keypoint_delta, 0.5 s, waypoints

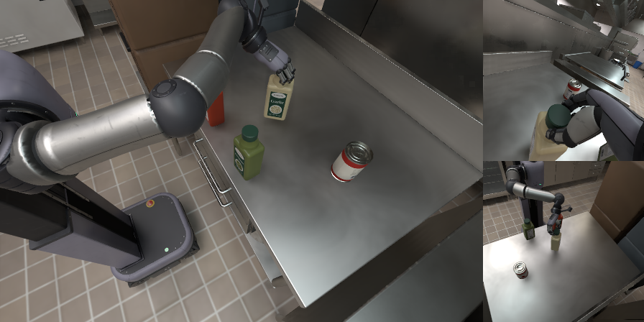R 125 387 532, 36 86 35, 69 0 -72, 34, tips 12 14 105, 17 61 106, 3 62 106, -11 53 102. Camera 1495, 2 85 52, 100 -2 0

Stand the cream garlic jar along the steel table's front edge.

R500496500510501489489501510t504536487i500478493m501485494r501497499
